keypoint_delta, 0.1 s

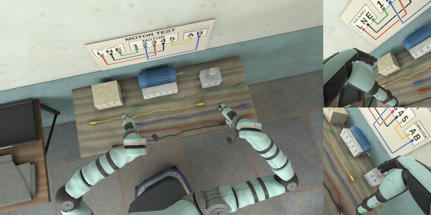R 244 1168 200, 0 100 0, -47 0 88, 81, tips 13 -10 103, 18 89 104, 3 90 105. L -148 1091 148, 0 100 0, 47 0 -88, 81, tips 13 10 103, 18 -89 104, 3 -90 105. Base. Camera 1485, -3 98 21, 100 3 0

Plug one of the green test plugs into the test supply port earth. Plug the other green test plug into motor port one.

R502502504500501500500501500 L503502504500500500500501500 B519471458
